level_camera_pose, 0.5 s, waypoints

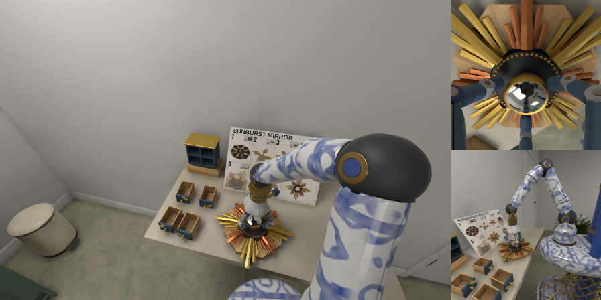R 109 658 383, 0 100 -1, 2 -1 -100, 64, tips 0 -40 143, 34 20 142, -35 20 142. Base. Camera 716, 0 63 78, 100 0 0
R527665346500600499502499400064t500500500i500500500m500500500 B500500500

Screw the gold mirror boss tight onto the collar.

R527665346500600499494499400054t500506493i496498495m505497493
